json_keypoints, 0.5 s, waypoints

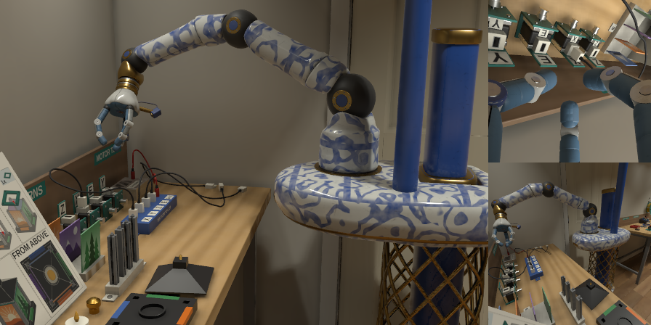R 659 -11 191, 4 62 -78, 8 78 62, 28, tips 0 -22 147, 19 11 146, -19 11 147. Base. Camera 66 1374 510, 17 -95 -25, -98 -18 0
{"arm": {"points": [654.2, -86.3, 284.7, 656.7, -30.1, 176.0, 660.5, 7.3, 206.0], "thumb": [0.0, -21.8, 146.5], "index": [19.4, 11.1, 146.3], "middle": [-19.1, 11.0, 146.5]}, "base": [0.0, 0.0, 0.000]}

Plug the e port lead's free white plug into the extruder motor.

{"arm": {"points": [633.3, -150.4, 297.7, 595.6, -119.6, 185.3, 620.5, -80.4, 198.1], "thumb": [0.0, -21.9, 146.5], "index": [19.5, 11.2, 146.2], "middle": [-19.0, 11.0, 146.5]}, "base": [0.2, -0.1, 0.000]}
